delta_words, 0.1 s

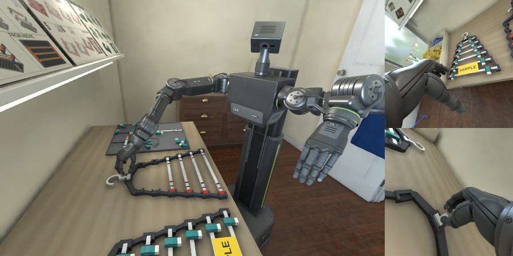R -253 472 573, -10 99 -10, -71 -14 -69, 16, tips 13 25 104, 20 54 106, 6 53 105, -8 33 55, -18 33 50. L 288 254 341, 0 100 0, 79 0 62, 81, tips 13 10 103, 18 -89 104, 3 -90 105, -11 -90 102, -24 -88 86. Base. Camera 523, 2 42 91, 100 -4 0

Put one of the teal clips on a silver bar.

R right 0 open 18t500479502i498522501m499485480r500500499l500500500 L right 0 tipaway 0 B500500500
